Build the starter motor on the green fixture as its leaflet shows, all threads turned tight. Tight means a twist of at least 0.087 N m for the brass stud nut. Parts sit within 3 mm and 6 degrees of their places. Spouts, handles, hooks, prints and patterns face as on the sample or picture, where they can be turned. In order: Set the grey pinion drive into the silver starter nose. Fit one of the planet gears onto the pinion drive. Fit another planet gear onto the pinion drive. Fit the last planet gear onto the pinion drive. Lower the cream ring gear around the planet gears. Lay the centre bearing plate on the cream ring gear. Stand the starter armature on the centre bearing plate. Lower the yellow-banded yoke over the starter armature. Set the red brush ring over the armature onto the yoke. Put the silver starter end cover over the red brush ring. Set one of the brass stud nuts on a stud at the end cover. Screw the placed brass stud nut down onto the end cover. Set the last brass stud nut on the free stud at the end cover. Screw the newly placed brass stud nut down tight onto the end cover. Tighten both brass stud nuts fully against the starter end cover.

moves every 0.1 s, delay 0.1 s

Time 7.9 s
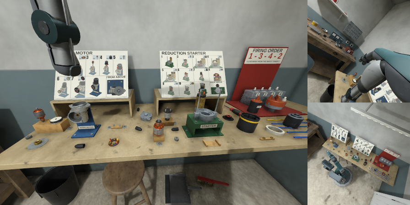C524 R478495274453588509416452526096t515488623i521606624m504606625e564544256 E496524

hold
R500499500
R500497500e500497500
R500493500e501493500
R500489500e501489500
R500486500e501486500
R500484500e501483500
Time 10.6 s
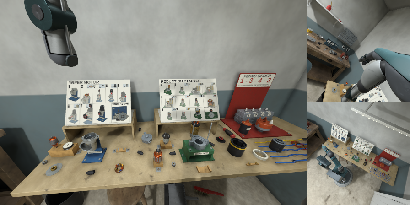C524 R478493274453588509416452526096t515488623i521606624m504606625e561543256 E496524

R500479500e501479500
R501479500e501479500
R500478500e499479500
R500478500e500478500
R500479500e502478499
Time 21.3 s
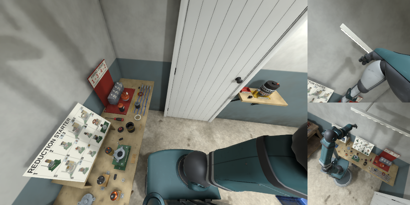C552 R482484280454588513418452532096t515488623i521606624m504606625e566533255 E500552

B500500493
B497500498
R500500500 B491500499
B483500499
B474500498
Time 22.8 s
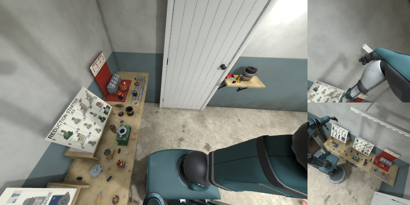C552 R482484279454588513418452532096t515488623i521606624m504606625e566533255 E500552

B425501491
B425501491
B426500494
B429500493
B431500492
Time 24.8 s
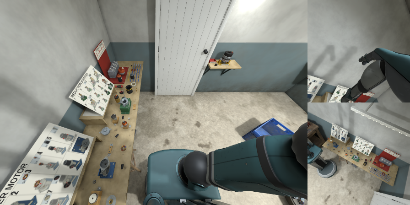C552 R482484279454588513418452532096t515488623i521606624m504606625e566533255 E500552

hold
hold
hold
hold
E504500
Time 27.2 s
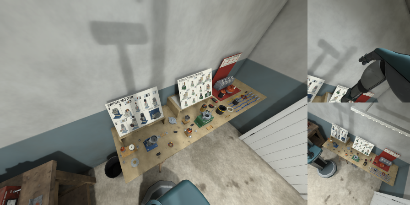C550 R539485275490588547490452587096t515488623i521606624m504606625e556534189 E562550

Ri495500500m501445473
Ri495500500m502450457
Rm502473461
hold
Rm500498492
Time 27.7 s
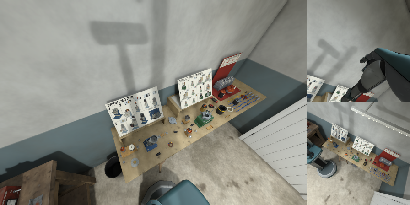C550 R539485275490588547490452587072t515488623i515605624m506545582e556534189 E562550

Rm500499494
hold
R500500500t500503501i500494501
R500503506t500512502i500483502
R501506514499501500500t500511501i500484501
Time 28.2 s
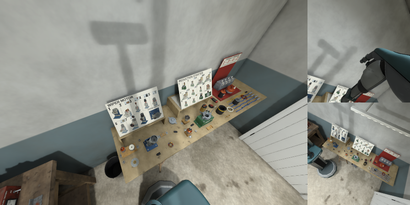C550 R539485275490588547490452587068t515489624i515601625m506543574e556534189 E562550

R501511526498502500500t500512500i500487500
R501515537498502500500t500509500i500496500
R501519546497502499500t500505500i500498500
R502521551497502499500t500509500i501488499m500500499
R503524553497503499500t500504500i500498500m500500501
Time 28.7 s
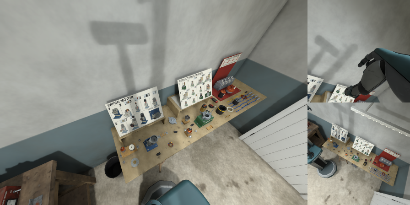C550 R539492292492590543492456590044t515505625i515586625m506543574e555533197 E562550

R504526552497503500500t500503500
R505527550497502499500m500500501
R505528549497502499500
R506530548497502499500
R507532547498502500500
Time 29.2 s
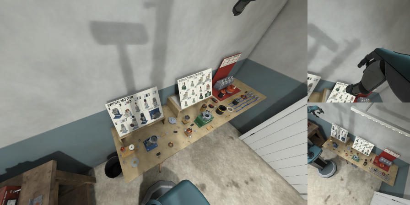C550 R541506318495592538496462592039t515510625i515584625m506543575e553532211 E562550

R508533545498503500500
R509535544497503500500
R510537543497502499500
R511538542497502499500
R512539540498502500500
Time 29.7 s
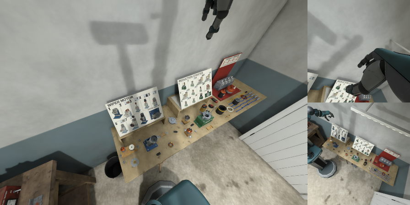C550 R545525342497594533499467594039t515510625i515584625m506543575e553534225 E562550

R512540537498502500500
R513542535497502500500
R513544535497502500500
R514545533497502500500
R514546531497502500500
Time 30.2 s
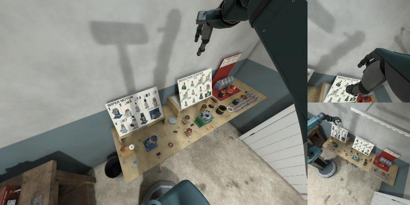C550 R551547361499596527503473596039t515510625i515584625m506543575e554538237 E562550

R515547529497502500500
R516548528498502500500
R516548525498502500500
R515549523497502500500
R516550521497502500500
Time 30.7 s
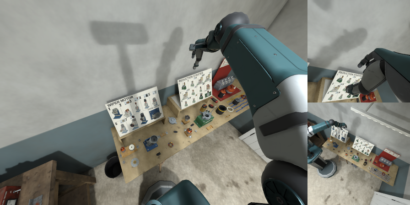C550 R558572375500598522507478597039t515510625i515584625m506543575e556544249 E562550

R517550520497502500500
R517552518497502500500
R516552516497502500500
R516553513497502500500
R517553512497502500500
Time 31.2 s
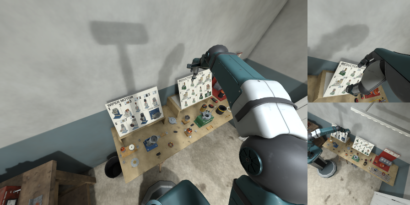C550 R566599385501599516510484598039t515510625i515584625m506543575e559552260 E562550

R517554510498502500500
R516554508498502500500
R516555505497502500500
R517554504497502500500
R517555502497502500500
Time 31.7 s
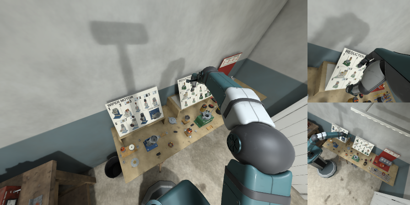C550 R575627389501599511514489598039t515510625i515584625m506543575e563561269 E562550

R516554500497502500500
R515555497497502501500
R515555495497502501500
R514555494497502500500
R514554493498502500500
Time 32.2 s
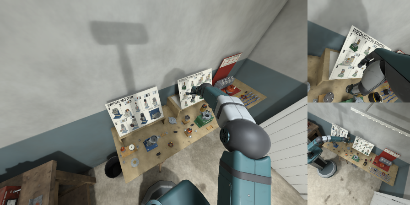C550 R582656388501600505518495598039t515510625i515584625m506543575e567572277 E562550

R514555492498502500500
R513555492497502500500
R510555494
R507555496499501500500
R505552497
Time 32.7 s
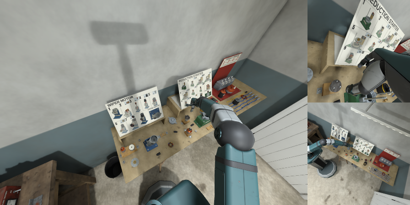C550 R588685384500600500520500598039t515510625i515584625m506543575e570586283 E562550

R503546499500501500500
R501536499
R500526499
R500514500
R500505500500500500500
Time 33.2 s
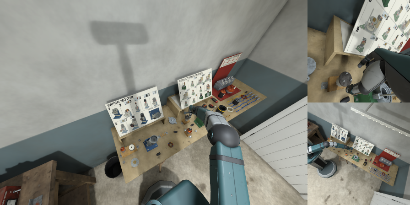C550 R589705384500600500521500598039t515510625i515584625m506543575e572598287 E562550

hold
hold
R500505500
R500512501
R500519502
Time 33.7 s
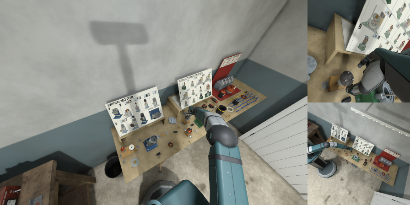C550 R589707384500600500521500598039t515510625i515584625m506543575e572600288 E562550

R501521503
R501521501
R501518501
R500514501
R500511500
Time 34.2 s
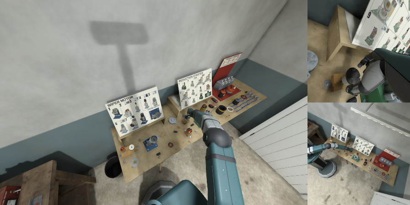C550 R589717385500600500521500598039t515510625i515584625m506543575e572610289 E562550

hold
R500502499
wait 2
R500499500t500504500i500495500
hold
Rt500504500i500495500
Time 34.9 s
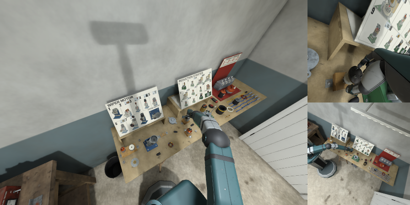C550 R589719385500600500521500598036t515511625i515582625m506543575e572611289 E562550

Rt500503500i500495500
Rt500503500i499500500
Rt500503500i500501500
Rt500504500
Rt500504500
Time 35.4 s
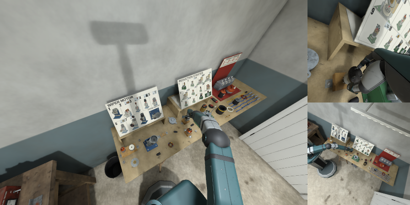C550 R589719385500600500521500598030t515517625i515580625m506543575e572611289 E562550

Rt500505500
Rt500505500
Rt500504499i500495500m500500499
Rt500512497i501486498m500500497
Rt501521495i502477496
Rt502523494i503477495m500500497
Rt502525494i502476495m500500497
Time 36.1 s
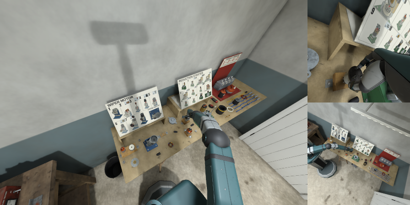C550 R589719385500600500521500598025t515520624i515578625m506543572e572611289 E562550

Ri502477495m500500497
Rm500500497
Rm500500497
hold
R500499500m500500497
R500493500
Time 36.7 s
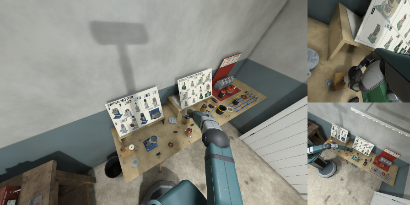C550 R589719385500600500521500598025t515520624i515577625m506544567e572611289 E562550

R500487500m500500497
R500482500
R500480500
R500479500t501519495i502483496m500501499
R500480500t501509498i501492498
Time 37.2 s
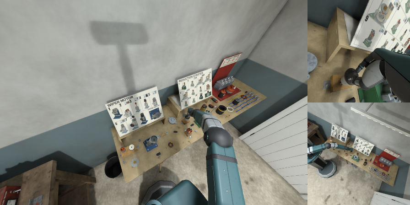C550 R589711385500600500521500598000t517542619i517556621m506544563e572604288 E562550

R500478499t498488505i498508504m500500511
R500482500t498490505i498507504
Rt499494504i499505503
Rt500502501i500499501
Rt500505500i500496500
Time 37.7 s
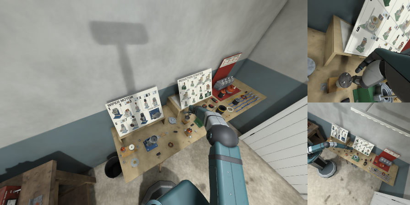C550 R589704385500600500521500598003t515535624i516562625m506544574e571599287 E562550

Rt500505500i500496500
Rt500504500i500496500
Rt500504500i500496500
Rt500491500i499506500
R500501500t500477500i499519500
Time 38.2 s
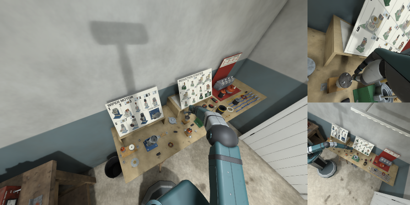C550 R589704385500600500521500598000t515542624i516556625m506544574e571599287 E562550

R500503499t500470500i499525500
R500504499i500520500
R501505500
R501504500
R500504500t500498500
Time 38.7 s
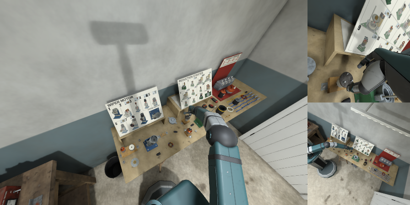C550 R589706385500600500521500598037t515511625i515583626m506544574e572600287 E562550

R500504500
R500504500
R500504500
R500504500
R500505500
